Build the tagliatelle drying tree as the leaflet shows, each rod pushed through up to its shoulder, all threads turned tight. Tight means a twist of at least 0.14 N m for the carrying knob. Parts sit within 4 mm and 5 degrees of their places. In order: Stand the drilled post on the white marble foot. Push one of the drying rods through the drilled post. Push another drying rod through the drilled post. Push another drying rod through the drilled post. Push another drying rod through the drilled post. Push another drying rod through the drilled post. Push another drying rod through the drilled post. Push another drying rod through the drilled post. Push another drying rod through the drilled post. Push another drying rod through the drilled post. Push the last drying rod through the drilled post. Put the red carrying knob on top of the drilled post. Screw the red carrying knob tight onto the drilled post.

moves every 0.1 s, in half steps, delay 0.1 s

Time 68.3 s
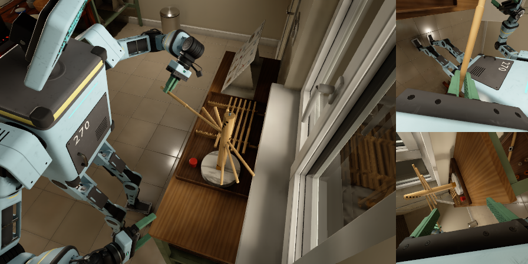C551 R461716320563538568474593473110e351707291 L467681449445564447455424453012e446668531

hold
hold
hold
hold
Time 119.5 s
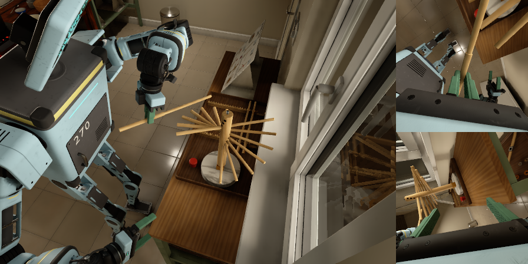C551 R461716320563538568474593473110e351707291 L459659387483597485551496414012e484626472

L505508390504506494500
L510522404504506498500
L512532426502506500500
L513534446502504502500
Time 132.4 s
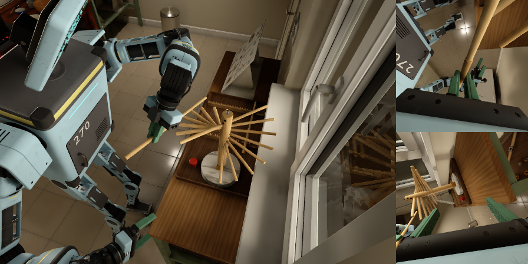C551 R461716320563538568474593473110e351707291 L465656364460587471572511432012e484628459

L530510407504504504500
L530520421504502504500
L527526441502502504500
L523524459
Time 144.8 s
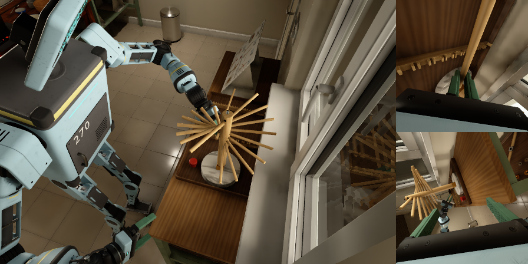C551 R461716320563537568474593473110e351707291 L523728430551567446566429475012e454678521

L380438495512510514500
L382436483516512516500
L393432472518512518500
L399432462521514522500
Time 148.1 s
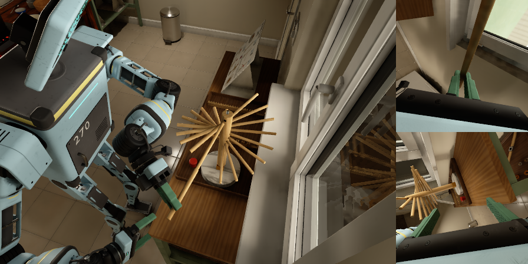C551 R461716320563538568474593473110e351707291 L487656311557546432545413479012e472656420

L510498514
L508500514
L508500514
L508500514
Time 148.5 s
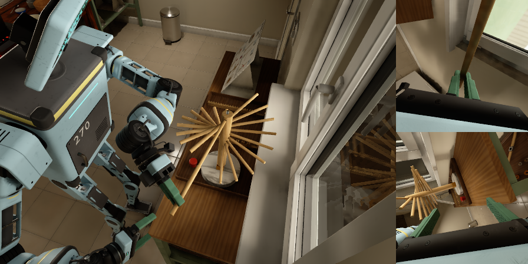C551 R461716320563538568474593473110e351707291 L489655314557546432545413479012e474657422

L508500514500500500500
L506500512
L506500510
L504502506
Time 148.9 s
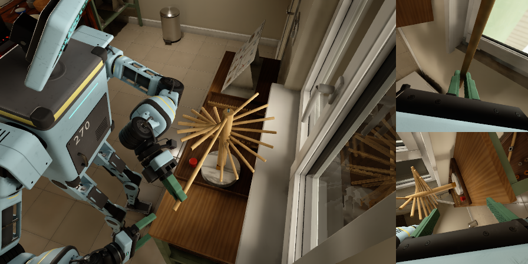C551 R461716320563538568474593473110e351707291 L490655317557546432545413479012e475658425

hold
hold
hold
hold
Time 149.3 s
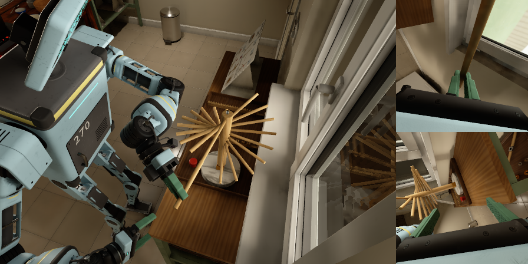C551 R461716320563538568474593473110e351707291 L491656318557546432545413479012e475659426

hold
L504500508
L508500518e504514514
L515500534e503534522
L525502547e507536534
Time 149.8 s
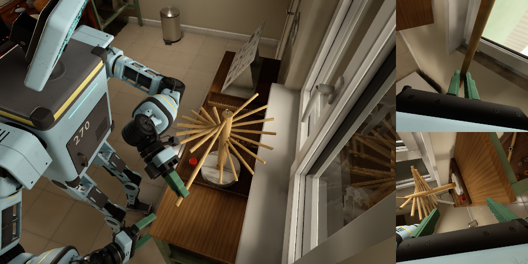C551 R461716320563538568474593473110e351707291 L492656320557546431545413479012e476660427

L529502555e515524546
L529500557e517514552
L529502559e517512554
L529500557e515510556
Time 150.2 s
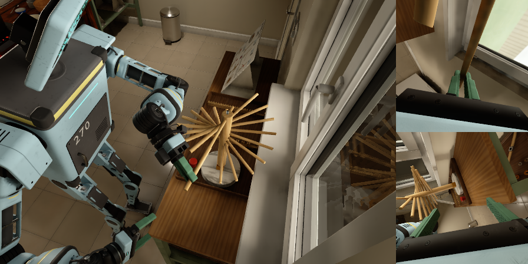C551 R461716320563538568474593473110e351707291 L498656332557546432544413479012e478666437

L529502557e513508554
L529502557e511508556
L529502557e509508554
L529502555e507506552
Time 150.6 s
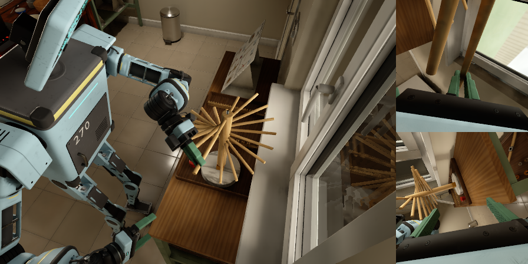C551 R461716320563538568474593473110e351707291 L505656345557546432544413479012e481668449

L525502549
L521500542
L519500536
L517500532
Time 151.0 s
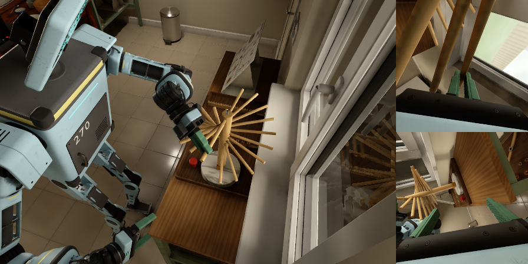C551 R461716320563538568474593473110e351707291 L510656355557546432545413479012e482669459

L513502526
L510502518
L506500512
L504500508
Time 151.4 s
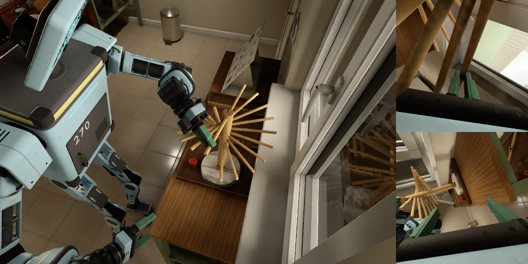C551 R461716320563538568474593473110e351707291 L512657360557546432544413479012e482670465

hold
hold
L498500496e502494498
L496500490
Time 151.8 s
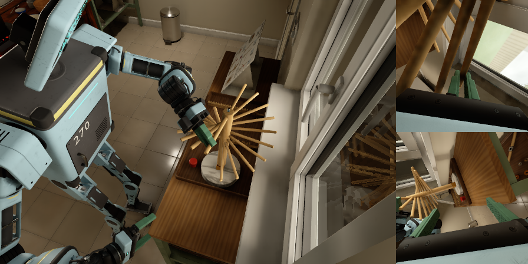C551 R461716320563538568474593473110e351707291 L512657361557546432544413479012e482670466

L494500488
L494500490
hold
L500500498500500500510
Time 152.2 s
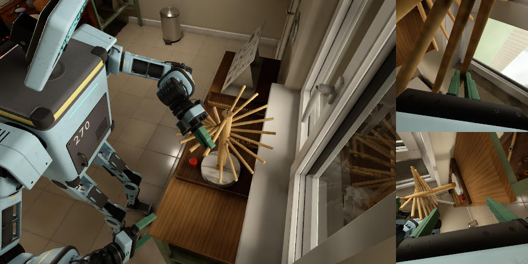C551 R461716320563538568474593473110e351707291 L511657359557546432545413479012e482669464

hold
hold
hold
L498498502
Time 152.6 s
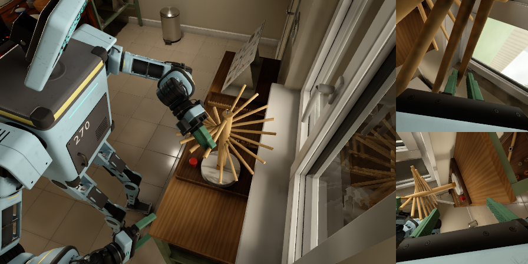C551 R461716320563538568474593473110e351707291 L511657359557546432545413479022e482669464

L492492512
L484484516
L472466491506502498500
L459452463514506494530
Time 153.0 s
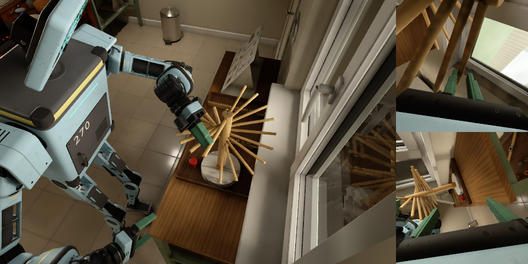C551 R461716321563538568474593473110e351707291 L509654361557546432545413479022e482669465

L439464449524514489500e509438438
L427490452530520485500e505446446
L422526480530524483500e501478476
L426562512526528485500e500510510
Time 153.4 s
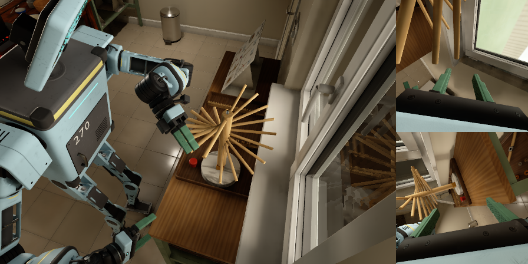C551 R461716320563538568474593473110e351707291 L495649351554553435532415458052e484657453

L435582535524526487500e499526534
L447592545524522489500e499532542
L457596553526518491500e497530546
L465602557528514493500e495530544
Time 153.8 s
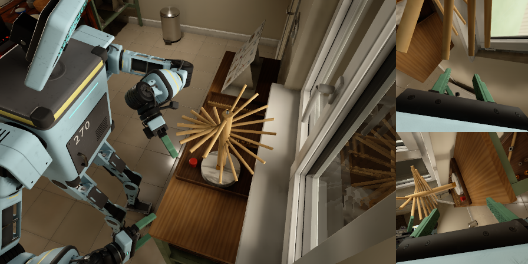C551 R461716320563538568474593473110e351707291 L482667359548560436514423438052e484662458

L473600561530510491500e493524540
L481600564532506491500e493522534
L489600564534502489500e491522528
L495600562534500487500e492522522
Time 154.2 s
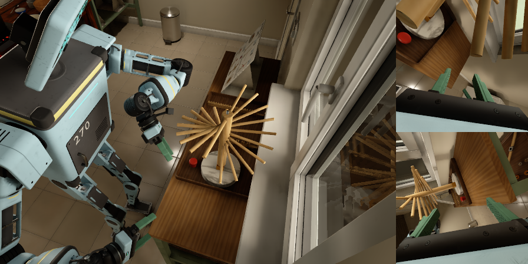C551 R461716320563538568474593473110e351707291 L476689372549570448505439421052e483668468

L503596562534498487500e492518518
L511600564538498487500e492520514
L523594561538498485500e494518512
L529590557536498483500e494516508
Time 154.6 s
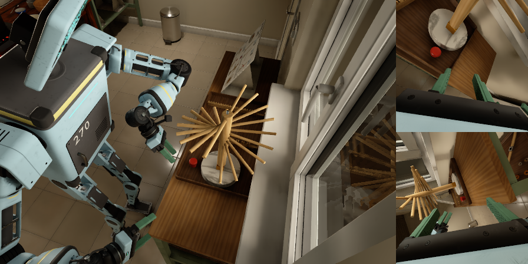C551 R461716320563538568474593473110e351707291 L477711386557576469500462408052e481672472

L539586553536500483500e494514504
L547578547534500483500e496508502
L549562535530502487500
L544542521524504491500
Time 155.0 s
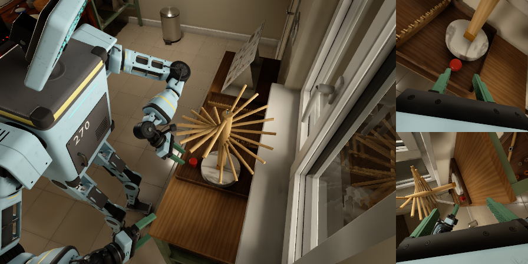C551 R461716320563538568474593473110e351707291 L486729397567573489496488401052e479675473

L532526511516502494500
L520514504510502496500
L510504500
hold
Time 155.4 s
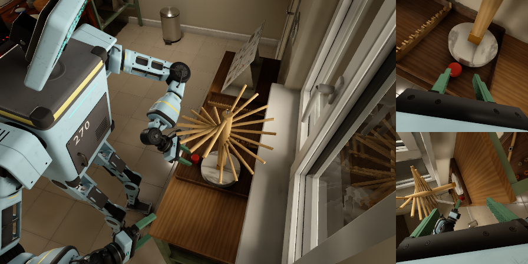C551 R461716320563538568474593473110e351707291 L493734399570571495494499400052e479675472

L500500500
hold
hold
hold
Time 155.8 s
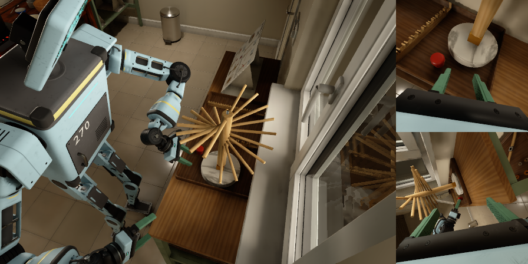C551 R461716320563538568474593473110e351707291 L493734399570571495494499400052e479675472

L500490508500502498500
L504478518500506494500
L511478542498508490500e503476548
L519488564498506486500e496478568
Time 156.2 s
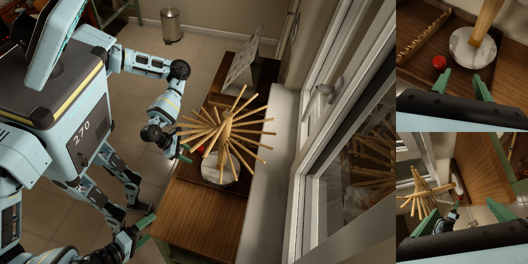C551 R461716320563537568474593473110e351707291 L493731402572569493491499400052e480674475

L523502565498498482500e491494556
L521516550498492482500e489512530
L519522530500492486500e492516512
L518516512500496492500
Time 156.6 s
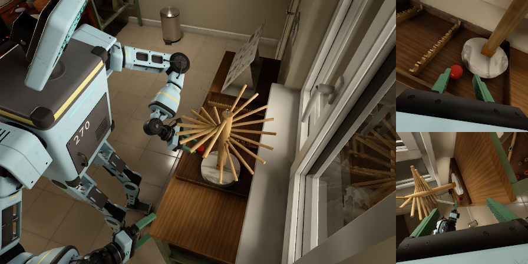C551 R461716321563538568474593473110e351707291 L498733414580560494493499400052e478672486

L510506502
L502504502
hold
hold
L504508502
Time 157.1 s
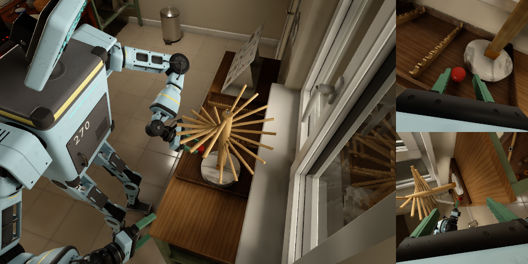C551 R461716320563538568474593473110e351707291 L500734415582558494494499400052e478673486

L510516504
L514524508
L518526508
L520522504
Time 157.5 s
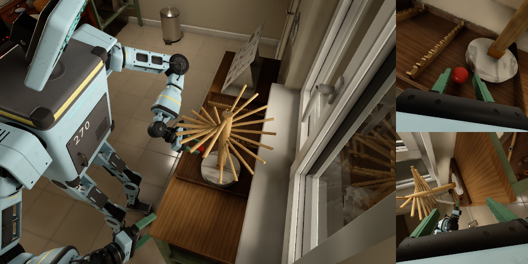C551 R461716320563538568474593473110e351707291 L502738416582558495494499400052e477675487

L520516500
L514510498e502496492
L508506500
L506502500
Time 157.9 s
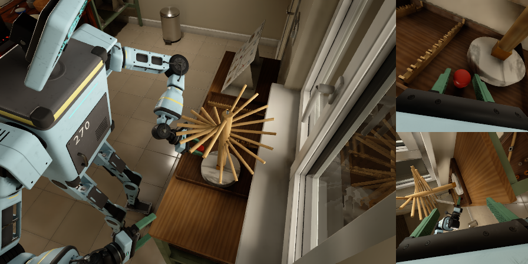C551 R461716320563538568474593473110e351707291 L506741416582557494494499400052e477675487

L502502500502500500460
L500500500502500500460
L500500500500500500460
L500500500500500500463
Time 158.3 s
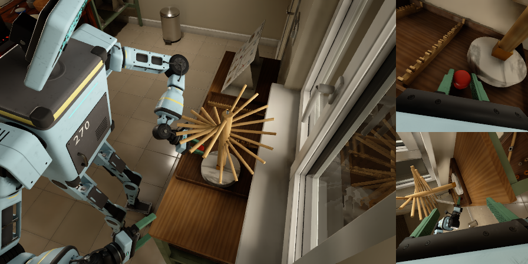C551 R461716320563538568474593473110e351707291 L506742416582558495494500400037e477675487

L498498500
L498490500
L498478502
L488468512502504504500
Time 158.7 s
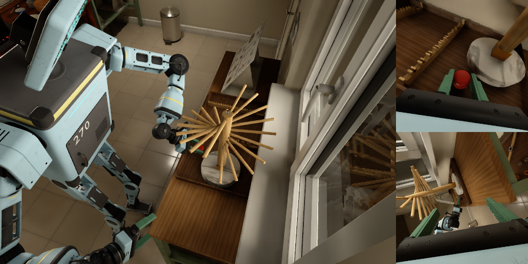C551 R461716320563538568474593473110e351707291 L506740416582558495494500400036e477674487

L473460523504508510500
L459452533508508520500e501452546
L451446539513508530500e501440548
L451446537517508536500e499438542
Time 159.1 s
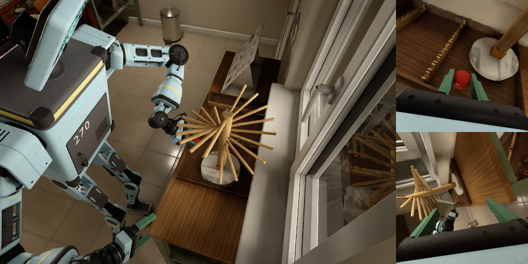C551 R461716321563538568474593473110e351707291 L499731422574567493488504401036e477667494

L457448531517506536500e497442532
L463448527517506534500e497446522
L465444523517506534500e500446516
L468442519519504532500e502448508
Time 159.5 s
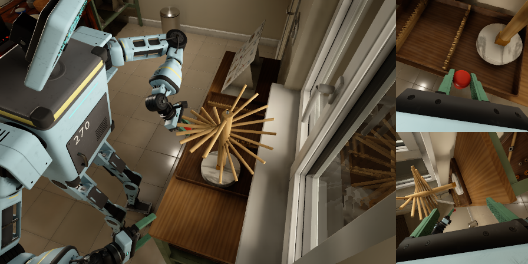C551 R461716320563538568474593473110e351707291 L490719429554584499480512403036e476655502

L470434517519506530500e502448502
L474424513517506530500e500444500
L478418511517508528500e502446496
L486402502514510518500e500440494
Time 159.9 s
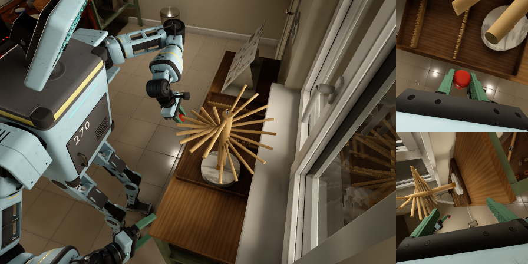C551 R461716320563538568474593473110e351707291 L484704433535593509472520406036e476643504

L494394494508510510500e498442492
L508384480498512500500e494440494
L521390470490512490500
L535394461483512478500
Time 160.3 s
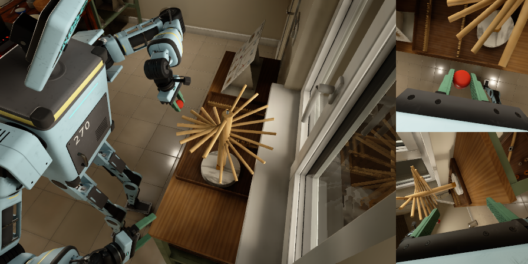C551 R461716320563538568474593473110e351707291 L484681431532594509463521409036e475630503

L545400453477514469500
L553412449473514467500
L559420443471512467500e494484502
L565428439471512467500e498490496
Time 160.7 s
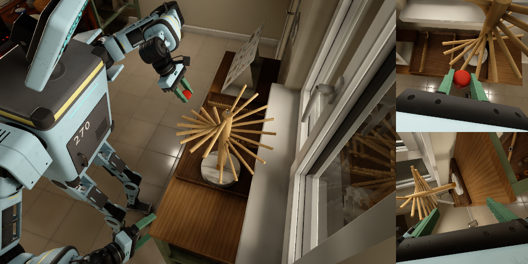C551 R461716320563538568474593473110e351707291 L494660420551585489458513410036e474624503

L572432434471512469500e504498490
L580444430473512473500e512508482
L582452428475512475500e515510474
L580464432480510480500e517510470
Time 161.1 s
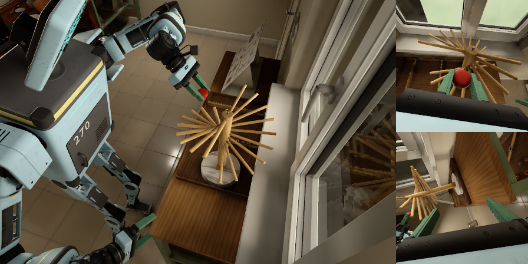C551 R461716320563538568474593473110e351707291 L510646405566568467452505412036e475623500

L573474438486510486500
L563492447490508492500
L547496461494506494500
L531504475496504498500
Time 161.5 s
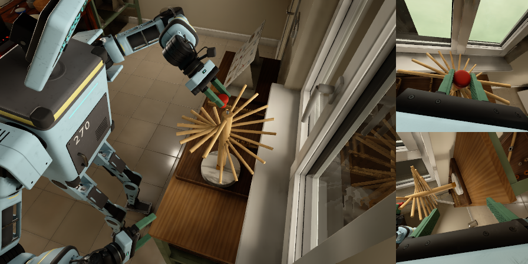C551 R461716320563538568474593473110e351707291 L525641393569558457447501416036e479625493

L518506486
L508506494
hold
hold
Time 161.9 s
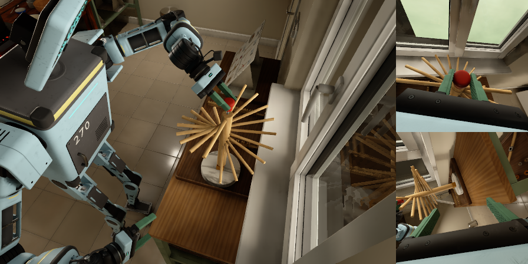C551 R461716320563538568474593473110e351707291 L529642390569557455445500416036e480626490

hold
L500504500
L502510498
L502514498
L502514498
